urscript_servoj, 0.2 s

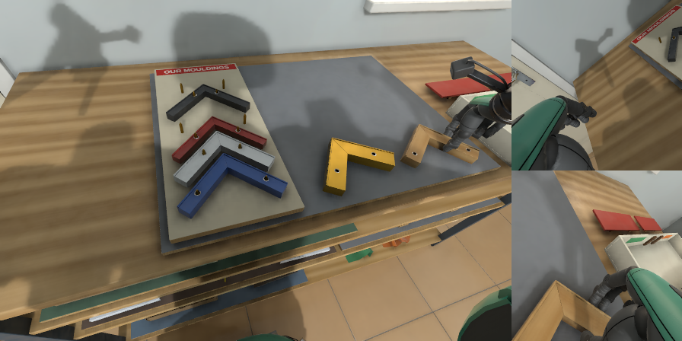R joints 140 112 -120 115 49 -79 59, 425 -574 834, 0 0 -100, 60 -80 -1, 34, tips 15 24 124, 24 73 125, 6 73 125, -10 40 65, -21 39 59. L joints 78 66 -23 136 78 -108 54, 425 233 1020, 0 0 -100, -100 0 0, 96, tips 15 12 123, 21 -106 124, 4 -106 125, -12 -107 122, -28 -104 102. Torso joints 143. Base. Head -17 37. Camera 193 -26 1172, 58 -23 -78, -28 -96 8
servoj([2.4505, 1.9506, -2.0923, 1.9998, 0.8507, -1.3753, 1.0378]) # right
rq_move(166) # right
set_thumb([0.015, 0.024, 0.124]) # right
set_index([0.024, 0.073, 0.125]) # right
set_middle([0.006, 0.073, 0.125]) # right
set_ring([-0.010, 0.040, 0.065]) # right
set_little([-0.021, 0.039, 0.059]) # right
servoj([1.3533, 1.1545, -0.4031, 2.3665, 1.3554, -1.8870, 0.9357]) # left
rq_move(0) # left
set_thumb([0.015, 0.012, 0.123]) # left
set_index([0.021, -0.106, 0.124]) # left
set_middle([0.004, -0.106, 0.125]) # left
set_ring([-0.012, -0.107, 0.122]) # left
set_little([-0.028, -0.104, 0.102]) # left
set_torso([0.143])
set_base([0.000, 0.000, 0.0000])
set_head([-0.2993, 0.6500])

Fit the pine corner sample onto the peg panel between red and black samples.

servoj([2.4500, 1.9517, -2.0904, 2.0014, 0.8510, -1.3768, 1.0370]) # right
rq_move(175) # right
set_thumb([0.015, 0.025, 0.124]) # right
set_index([0.024, 0.069, 0.125]) # right
set_middle([0.006, 0.069, 0.125]) # right
set_ring([-0.010, 0.040, 0.066]) # right
set_little([-0.021, 0.039, 0.060]) # right
set_base([0.000, 0.000, -0.0002])
set_head([-0.2976, 0.6499])
